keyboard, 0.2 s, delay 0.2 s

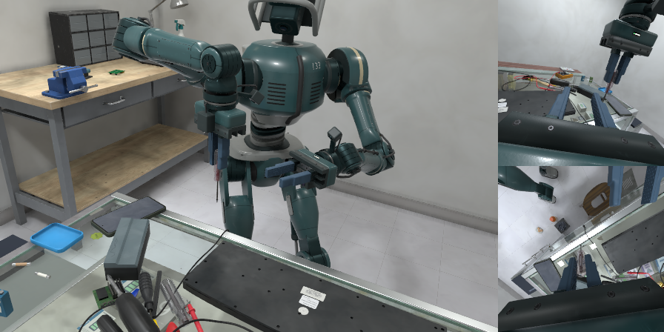R -45 356 748, 0 100 0, 68 0 -73, 16. L 83 378 733, -83 0 -55, -55 0 83, 40. Camera 530, 2 44 90, 100 -6 0

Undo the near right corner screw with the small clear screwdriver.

R> e9 x16 L> a1
